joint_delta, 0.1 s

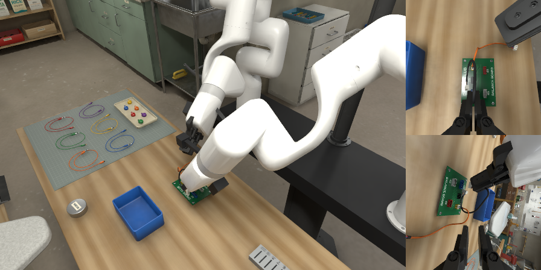R joints 18 -8 5 167 0 -37 -89, 481 -151 98, 78 33 -53, 49 20 85, 15. L joints 42 20 -11 105 42 46 -85, 536 -49 67, 0 -49 -87, -100 0 1, 3. Camera 812 365 626, -46 -62 -63, -79 62 -4

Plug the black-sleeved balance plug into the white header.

R500500500500500500500500 L500500500500500500500497
